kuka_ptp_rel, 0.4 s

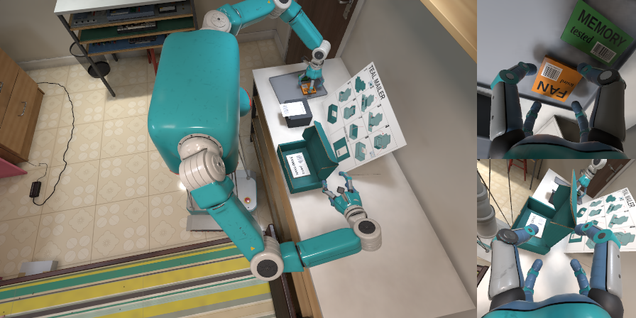R joints 32 44 -14 84 109 -89 33, 466 -233 218, -9 88 -47, 97 -2 -22, 74, tips 0 -44 123, 44 0 123, 0 44 123, -44 0 123. L joints 74 59 -105 75 101 -53 -72, 500 403 41, 0 0 -100, 15 99 0, 82, tips 0 48 123, 47 0 123, 0 -47 123, -47 0 123. Torso joints 496. Base. Camera 135 -542 1014, -1 46 -89, 100 0 -1

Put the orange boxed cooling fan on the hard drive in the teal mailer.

R: GRIP(74.4)
L: PTP_REL {A1 -0.89, A2 -0.71, A3 0.14, A4 -1.01, A5 -0.12, A6 0.53, A7 -0.33}
L: GRIP(84.2)
